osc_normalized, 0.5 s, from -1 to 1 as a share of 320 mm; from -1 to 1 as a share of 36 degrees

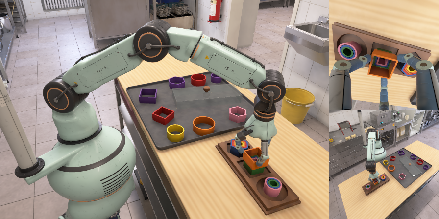R -586 -329 83, 0 1 -100, 75 -66 -1, 67, tips 0 -41 146, 36 21 147, -36 21 146. Base. Camera -838 340 705, 58 -59 -56, -72 -70 -1

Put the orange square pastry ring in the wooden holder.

[-0.001, 0.001, -0.088, -0.004, -0.006, 0.001, 0.27, 0.000, -0.013, 0.002, 0.018, 0.008, 0.003, -0.015, 0.010, 0.004, 0.000, 0.000, 0.000]
